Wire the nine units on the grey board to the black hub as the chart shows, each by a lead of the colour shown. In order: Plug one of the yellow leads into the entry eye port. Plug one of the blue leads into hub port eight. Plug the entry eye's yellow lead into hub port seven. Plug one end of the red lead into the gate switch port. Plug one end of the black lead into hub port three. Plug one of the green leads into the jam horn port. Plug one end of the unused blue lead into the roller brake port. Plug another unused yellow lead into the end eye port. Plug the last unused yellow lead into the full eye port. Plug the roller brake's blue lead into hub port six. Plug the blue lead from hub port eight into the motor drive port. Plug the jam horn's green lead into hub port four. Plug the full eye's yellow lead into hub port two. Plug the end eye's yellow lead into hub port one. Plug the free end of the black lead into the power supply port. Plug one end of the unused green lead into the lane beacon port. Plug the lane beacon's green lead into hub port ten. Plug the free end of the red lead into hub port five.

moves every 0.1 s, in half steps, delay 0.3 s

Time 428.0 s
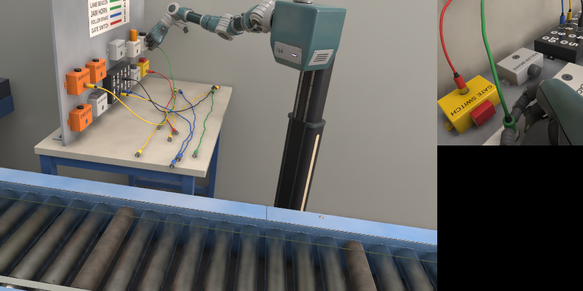C525 R420607760432561540490547412002t520537605i518562608m506545562r490543556l478542551e520569717

hold
R495498494t500522485i506471479
R500500493t499510494i502486493
Rt500500499i500500501
R499500494t500500499i500502500
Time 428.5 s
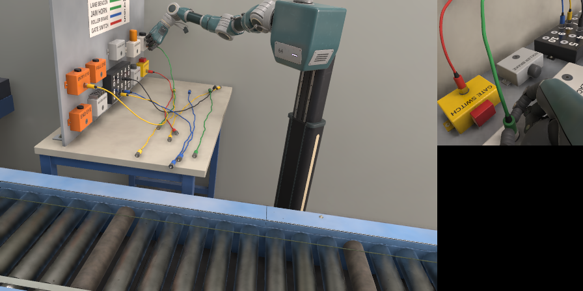C525 R420607760432561540490547412002t520537606i518562608m506545562r490543556l478542551e520569717

R500498493t500499500i500504500
R503496492t500499500i500504500
R508488486t500498500
R513478483i500499500
R517466478
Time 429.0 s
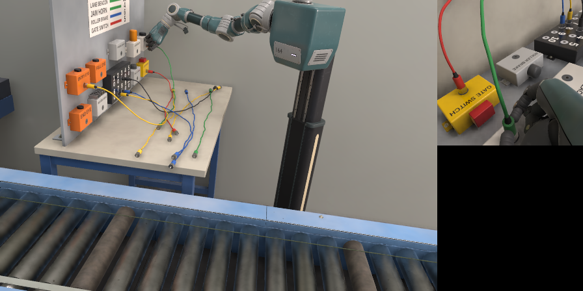C525 R420607760432561540490547412006t520534606i518564608m506545562r490543556l478542551e521570717

R518460476t499498501i500499500m500499504r500498504l500499503
R513472483t498498501m500498507
R507488490m500499508r500498507l501498506
Rm500500507l500499503
Rt499499500m500500505r500500504l500500503
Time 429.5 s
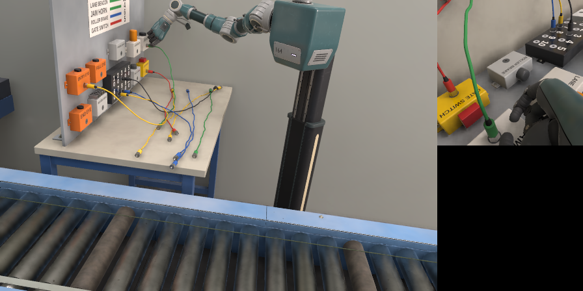C525 R424600755432561540490547412008t519531606i518564608m506544566r490541559l478541553e526572718

Rr500500502l500500502
Rr500500502
Rm500500501r500500502
Rl501500501
Rr500500501
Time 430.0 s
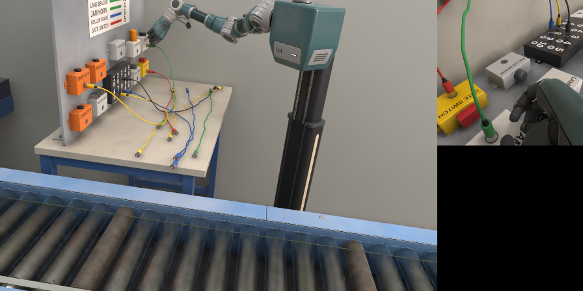C525 R424600755432561540490547412009t518530606i518564608m506543574r490541564l478540558e527572718

Rl500499501
Rl500499501
hold
hold
hold
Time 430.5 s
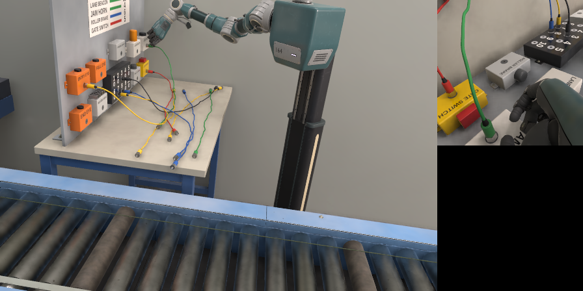C525 R424600755432561540490547412009t518530606i518564608m506543574r490540566l478539559e527572718

hold
hold
hold
hold
hold
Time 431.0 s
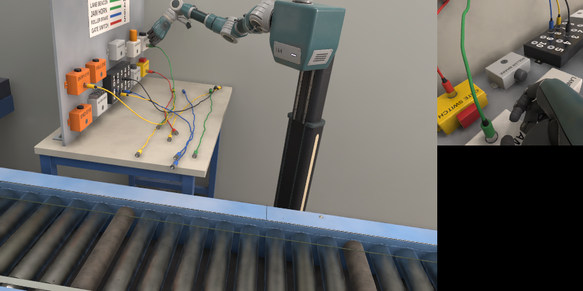C525 R424600755432561540490547412009t518530606i518564608m506543574r490540566l478539560e527572718

hold
hold
hold
hold
hold
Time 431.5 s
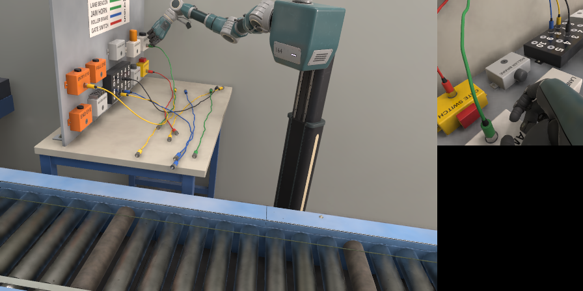C525 R424600755432561540490547412009t518530606i518564608m506543574r490540566l478539560e527572718

hold
hold
hold
hold
hold
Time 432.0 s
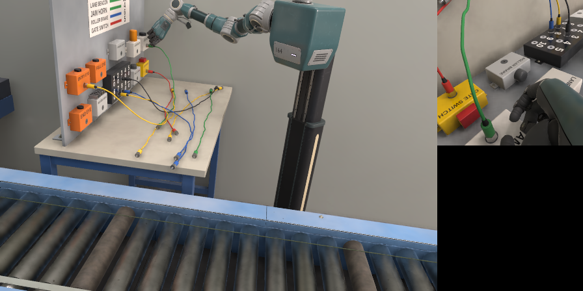C525 R424600755432561540490547412009t518530606i518564608m506543574r490540566l478539560e527572718

hold
hold
hold
hold
hold
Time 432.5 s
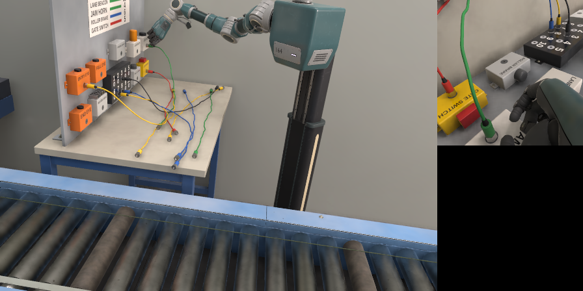C525 R424600755432561540490547412009t518530606i518564608m506543574r490540566l478539560e527572718

hold
hold
hold
hold
hold
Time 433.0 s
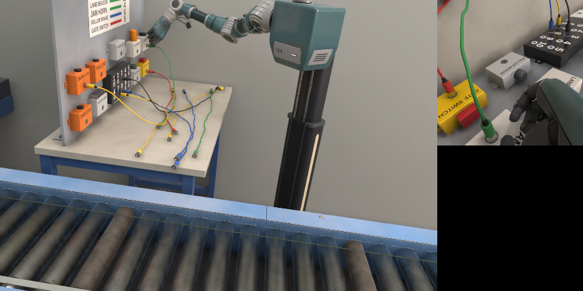C525 R424600755432561540490547412009t518530606i518564608m506543574r490540566l478539560e527572718

hold
hold
hold
hold
hold
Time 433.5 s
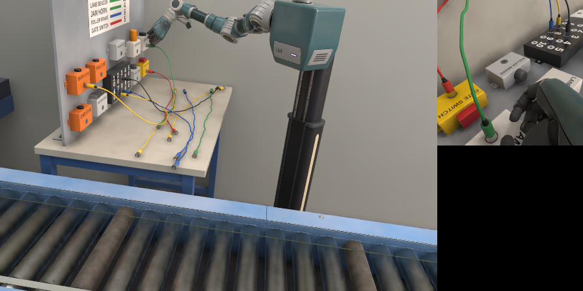C525 R424600755432561540490547412009t518530606i518564608m506543574r490540566l478539560e527572718

hold
hold
hold
hold
hold
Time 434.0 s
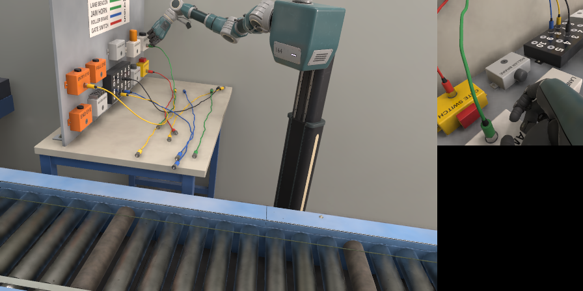C525 R424600755432561540490547412009t518530606i518564608m506543574r490540566l478539560e527572718

hold
hold
hold
hold
hold
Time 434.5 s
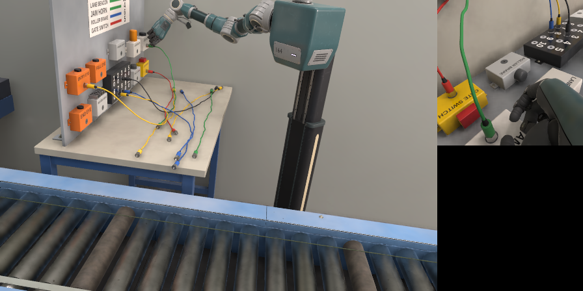C525 R424600755432561540490547412009t518530606i518564608m506543574r490540566l478539560e527572718

hold
hold
hold
hold
hold
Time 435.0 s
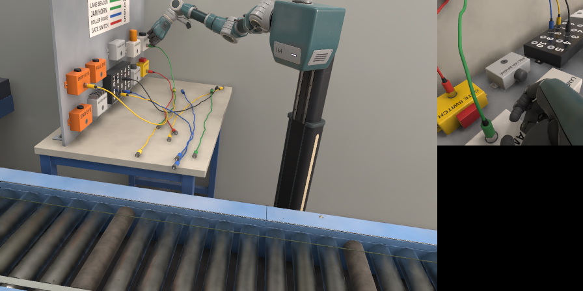C525 R424600755432561540490547412009t518530606i518564608m506543574r490540566l478539560e527572718

hold
hold
hold
hold
hold
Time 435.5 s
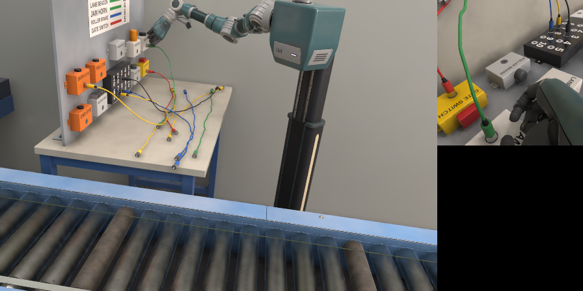C525 R424600755432561540490547412009t518530606i518564608m506543574r490540566l478539560e527572718

hold
hold
hold
hold
hold
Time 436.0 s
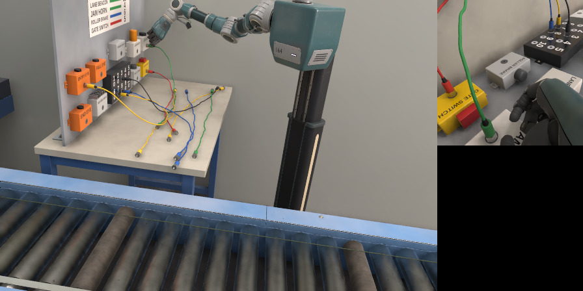C525 R424600755432561540490547412009t518530606i518564608m506543574r490540566l478539560e527572718

hold
hold
hold
hold
hold
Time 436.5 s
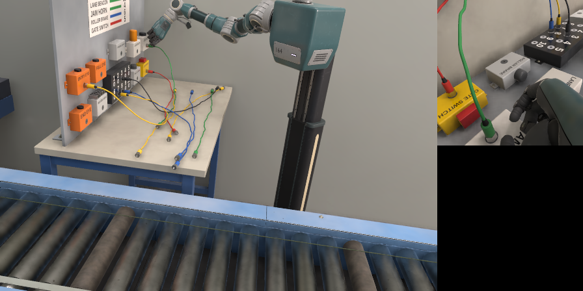C525 R424600755432561540490547412009t518530606i518564608m506543574r490540566l478539560e527572718

hold
hold
hold
hold
hold
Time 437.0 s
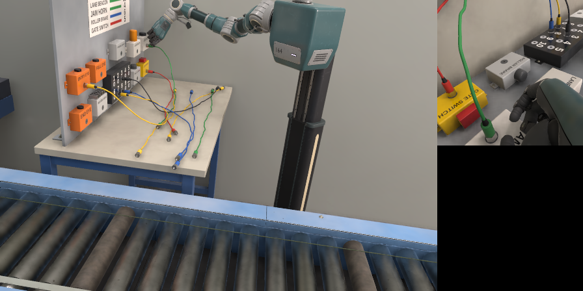C525 R424600755432561540490547412009t518530606i518564608m506543574r490540566l478539560e527572718

hold
hold
hold
hold
hold
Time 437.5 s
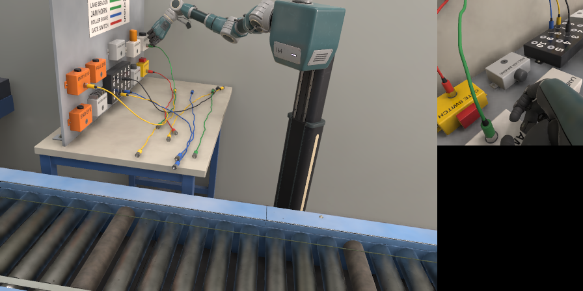C525 R424600755432561540490547412009t518530606i518564608m506543574r490540566l478539560e527572718

hold
hold
hold
hold
hold
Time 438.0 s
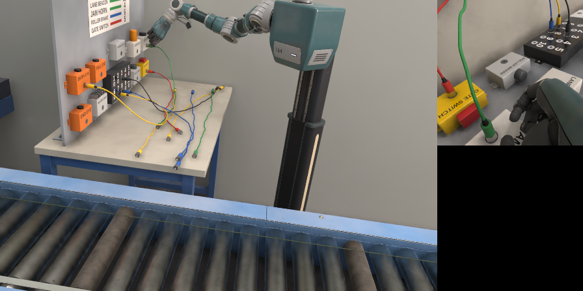C525 R424600755432561540490547412009t518530606i518564608m506543574r490540566l478539560e527572718

hold
hold
hold
hold
hold
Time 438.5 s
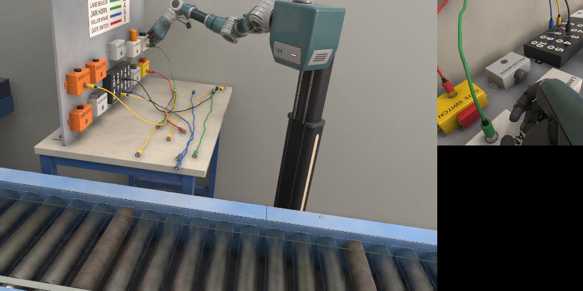C525 R424600755432561540490547412009t518530606i518564608m506543574r490540566l478539560e527572718

hold
R514488488500502500500t499497500i499502500
R529478482499508502500
R545476477496520505500t500498500e555522507
R554476476496530509500
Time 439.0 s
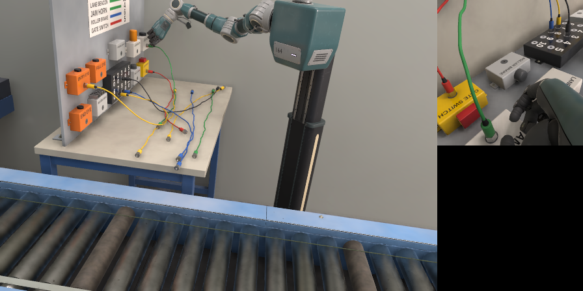C525 R424599755432561541489547412010t517529606i518565608m506543574r490540566l478539560e528572718

R558480476494534511500
R557484478494536511500
R557492478494536511500
R557496478494536511500
R560504478494536511500
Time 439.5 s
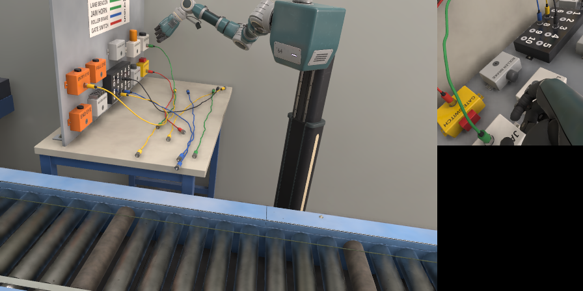C525 R438594750440558554465541416012t517528606i517566608m506543574r490540566l478539560e545581719

R558510476494536511500
R556522472493536512500
R553532470493536512500
R550542468493536512500
R548550466492534511500
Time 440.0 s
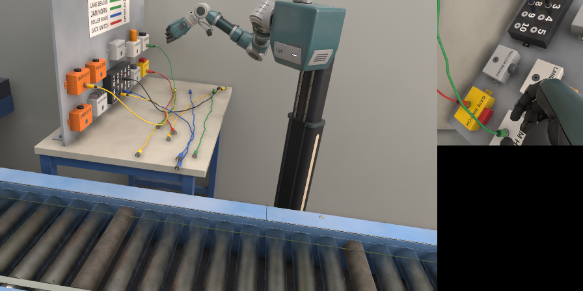C525 R454596745454556568436532430012t517528606i517566608m506543574r490540566l478539560e561592712

R547556465492534511500
R547562465492534511500
R545568464492534514500e528570403
R544576466492534514500
R543584467490534513500
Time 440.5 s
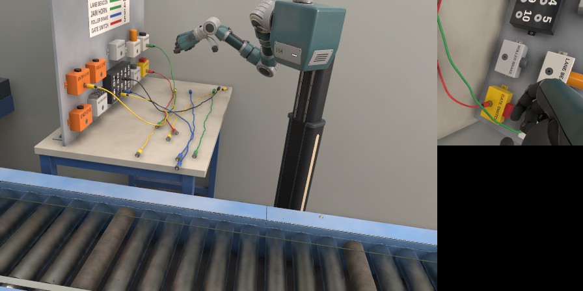C525 R467609737471558576414519452012t517528606i517566608m506543574r490540566l478539560e573607696

R540590470489534512500
R534596475487534513500
R529596479489532512500e509526409
R521582483494522508500e519506452
R514560488e524494488
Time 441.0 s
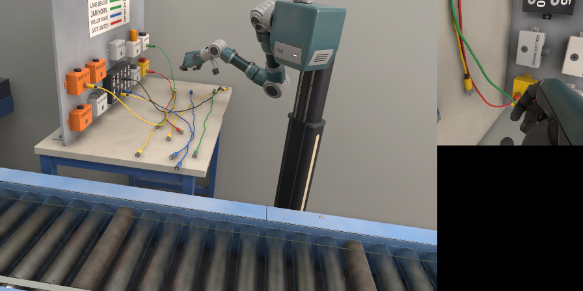C525 R478631730487563576402504480012t517528606i517566608m506543574r490540566l478539560e579622666

R509532494e516494502
R504510498
hold
hold
hold
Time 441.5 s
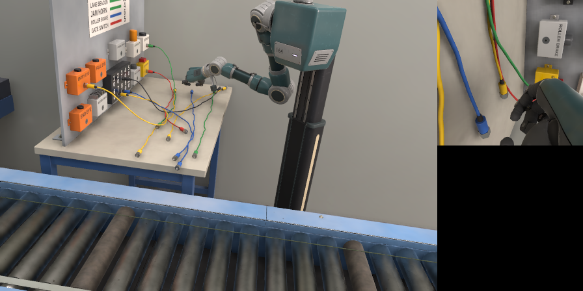C525 R482645728492565576401500489012t517528606i517566608m506543574r490540566l478539560e583622660

hold
R500498500
R497500500
hold
hold
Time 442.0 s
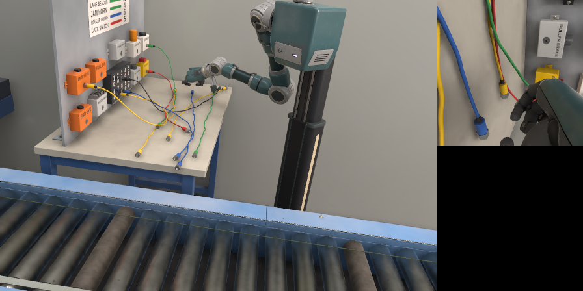C525 R481645728492565576401500489012t517528606i517566608m506543574r490540566l478539560e583622660

hold
R501498498
hold
hold
hold
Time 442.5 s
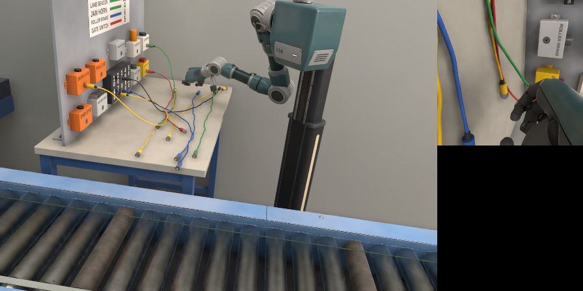C525 R481645728492565576401500489012t517528606i517566608m506543574r490540566l479539560e582622660

hold
hold
hold
hold
hold
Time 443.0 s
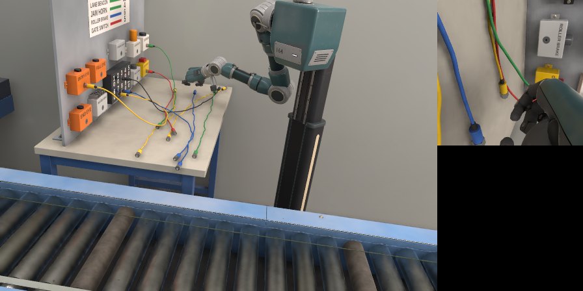C525 R481645728492565576401500489012t517528606i517566608m506543574r490540566l479539560e583622660

hold
hold
hold
hold
hold
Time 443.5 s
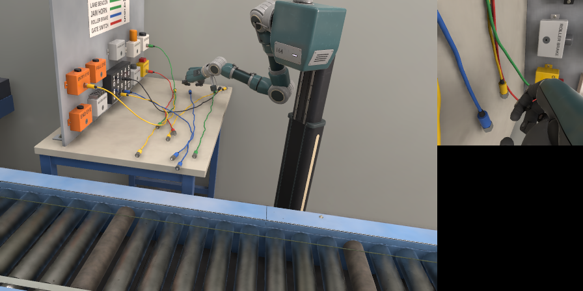C525 R481645728492565576401500489012t517528606i517566608m506543574r490540566l479539560e583622660

hold
hold
hold
hold
hold
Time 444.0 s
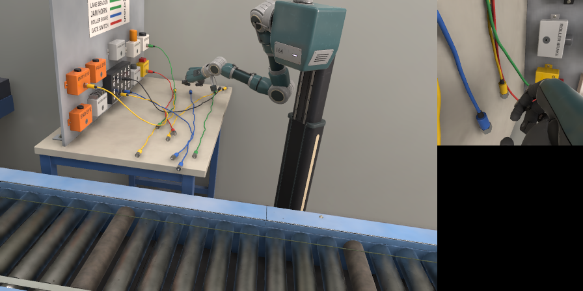C525 R481645728492565576401500489012t517528606i517566608m506543574r490540566l479539560e583622660

hold
hold
hold
hold
hold
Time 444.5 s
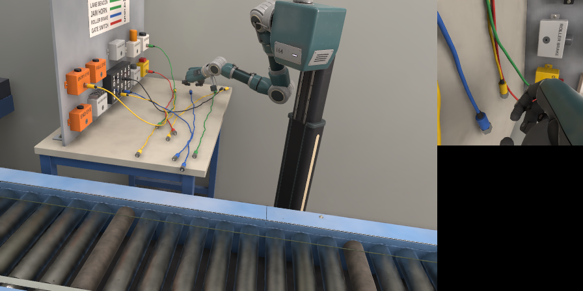C525 R481645728492565576401500489012t517528606i517566608m506543574r490540566l479539560e583622660

hold
hold
hold
hold
hold
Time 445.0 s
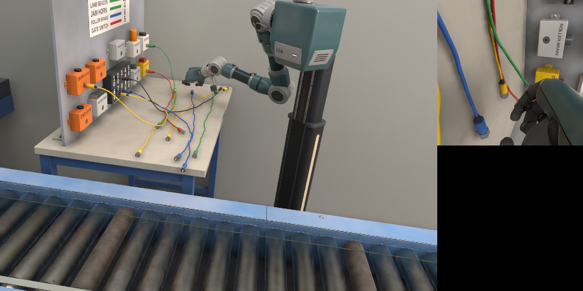C525 R481645728492565576401500489012t517528606i517566608m506543574r490540566l478539560e583622660

hold
hold
hold
hold
hold
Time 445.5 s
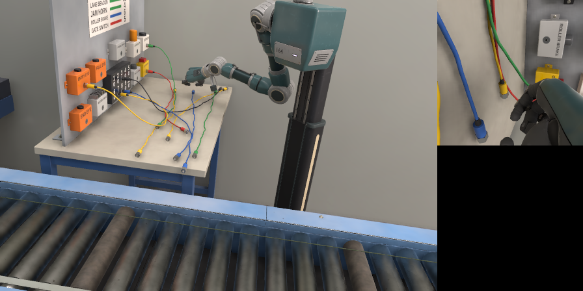C525 R481645728492565576401500489012t517528606i517566608m506543574r490540566l479539560e583622660

hold
hold
hold
hold
hold
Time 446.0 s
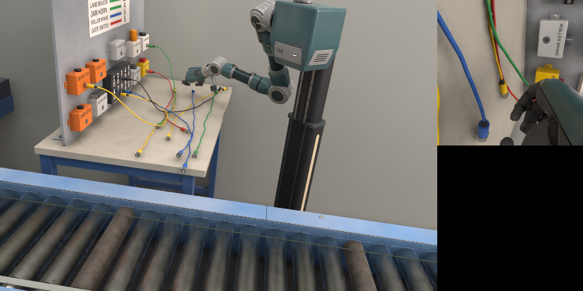C525 R481645728492565576401500489012t517528606i517566608m506543574r490540566l479539560e583622660

hold
hold
hold
hold
hold
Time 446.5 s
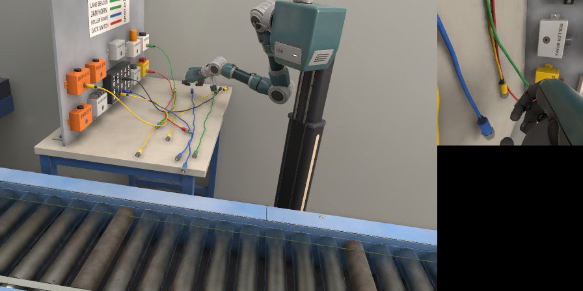C525 R481645728492565576401500489012t517528606i517566608m506543574r490540566l479539560e583622660

hold
hold
hold
hold
hold
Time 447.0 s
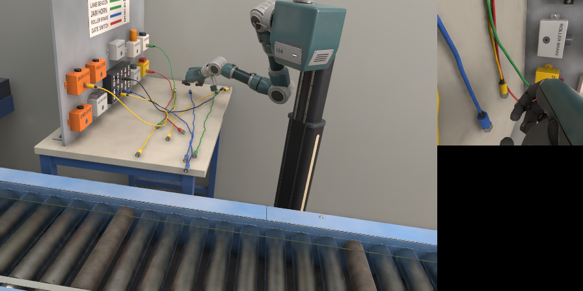C525 R481645728492565576401500489012t517528606i517566608m506543574r490540566l479539560e583622660

hold
hold
hold
hold
hold
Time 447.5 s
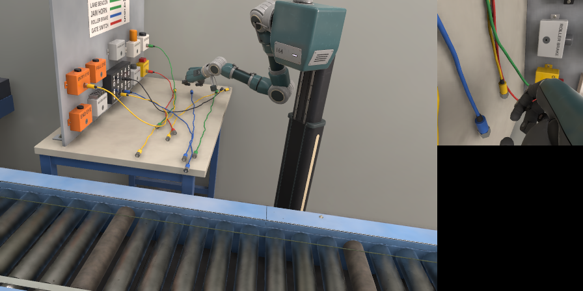C525 R481645728492565576401500489012t517528606i517566608m506543574r490540566l479539560e583622660

hold
hold
hold
hold
hold
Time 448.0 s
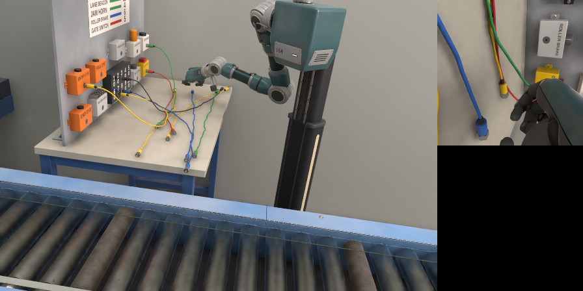C525 R481645728492565576401500489012t517528606i517566608m506543574r490540566l478539560e583622660

hold
hold
hold
hold
hold
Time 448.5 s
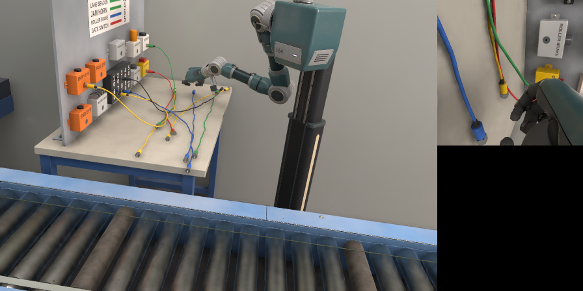C525 R481645728492565576401500489012t517528606i517566608m506543574r490540566l479539560e583622660

hold
hold
hold
hold
hold
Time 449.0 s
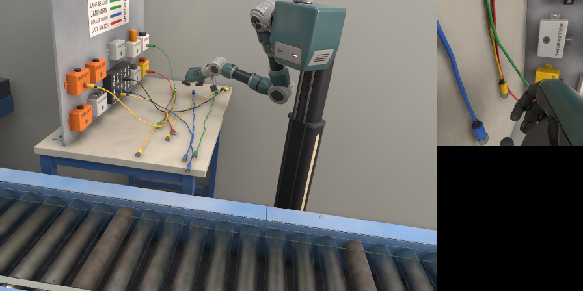C525 R481645728492565576401500489012t517528606i517566608m506543574r490540566l479539560e583622660

hold
hold
hold
hold
hold
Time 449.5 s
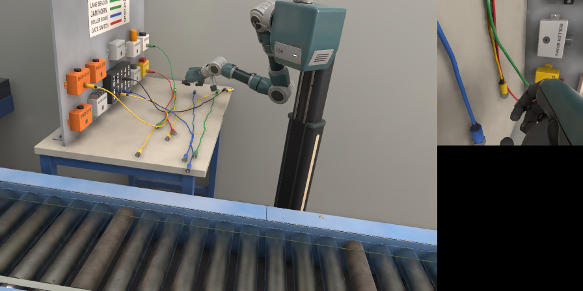C525 R481645728492565576401500489012t517528606i517566608m506543574r490540566l479539560e583622660

hold
hold
hold
hold
hold
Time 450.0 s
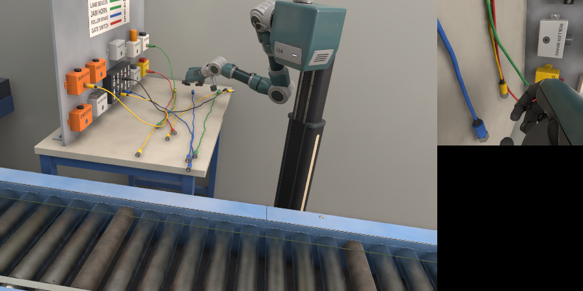C525 R481645728492565576401500489012t517528606i517566608m506543574r490540566l478539560e583622660

hold
R501530506500508500500e494500505
R499556514500512500500e491500508
R497560513500510500500e496498515
R499542504e503494520
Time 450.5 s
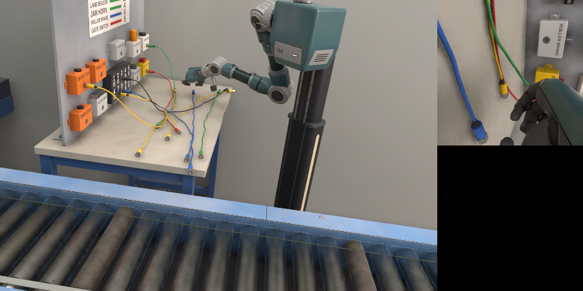C525 R481647728493565576400500491012t517528606i517566608m506543574r490540566l478539560e582622661

R503522500
hold
hold
hold
hold
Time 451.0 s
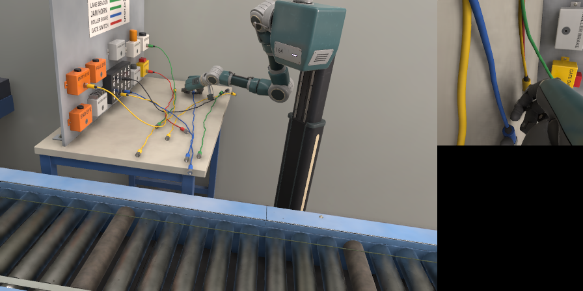C525 R481656731497565576400500495013t517527606i517566608m506543574r490540566l479539560e582621663

hold
hold
hold
hold
hold
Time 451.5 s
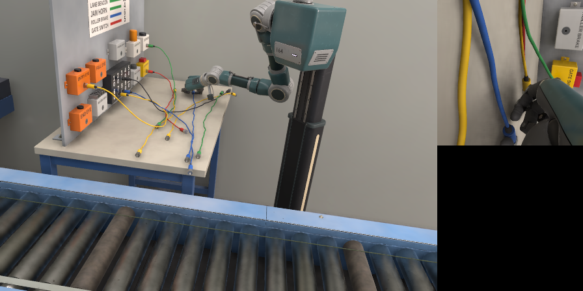C525 R481656731497565576400500495013t517527606i517566608m506543574r490540566l479539560e582621663

R500500497
hold
hold
R503498500t500504500i501495500e503496510
R504498501t500505500e508492516
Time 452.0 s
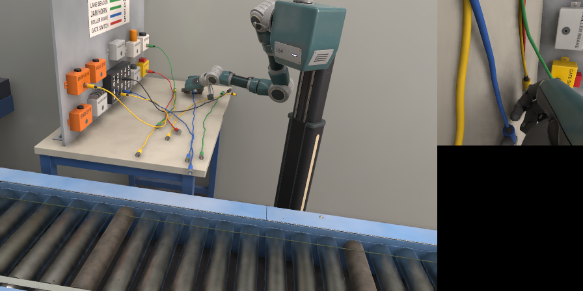C525 R481656730497565576400500495013t517527606i517566608m506543574r490540566l479539560e582621663

R504498501i501495500e507494513
Ri500495500
Rt500502500i500495500
Rt500501500i500497500
Rt501502498i501496497m500500499r500500499l500500499
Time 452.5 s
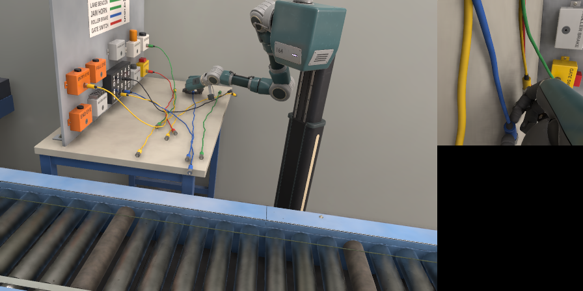C525 R482656731496565576400500495005t517532606i518561608m506543574r490540566l479539560e584620665

Rt501506496i502493495m500500497r500500497l501500497
Rt501510494i502490493
Ri502490494m500500497r500500497l501501497
Rt501511495i502488494m500500497r500500497l501501497
Rm500500497
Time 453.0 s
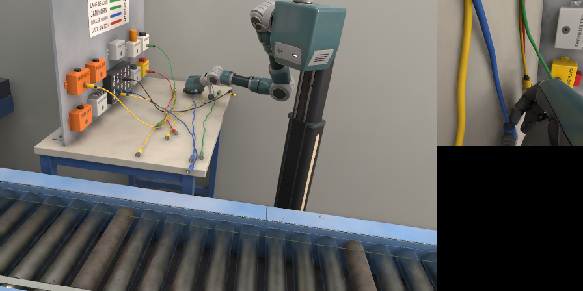C525 R482656731496565576400500495003t518533606i519559608m506543572r490540564l479539557e584620665

Rm500500497r500500497l500500498
hold
Rm500500497r500501497l500500498
R500502497
Ri502488493m500500497r500501498l500501498
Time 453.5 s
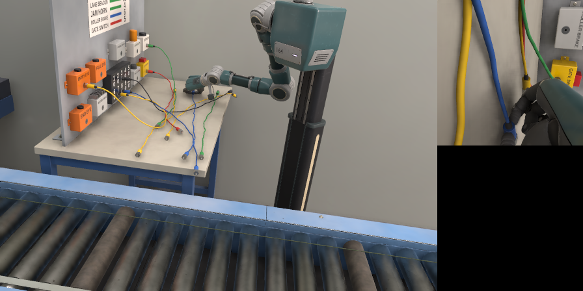C525 R482656731496565576400500495003t518533606i519559608m506543568r490540560l479540554e584620665

hold
Rm500501498r499501498
hold
hold
hold
